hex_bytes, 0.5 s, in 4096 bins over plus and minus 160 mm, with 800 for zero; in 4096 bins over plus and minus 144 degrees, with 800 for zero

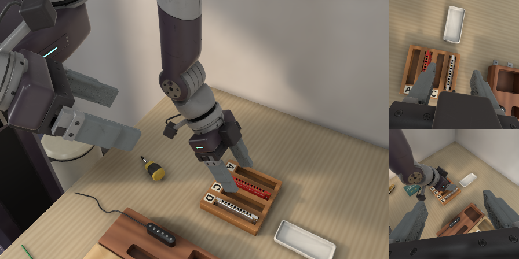R -104 298 328, 73 63 27, 42 -11 -90, 94. L 81 544 425, 47 84 -28, -51 0 -86, 60. Base. Camera 696, -1 70 71, 100 1 0

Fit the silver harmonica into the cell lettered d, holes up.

8008038048008008000007D27FF7028008008005BE800800800
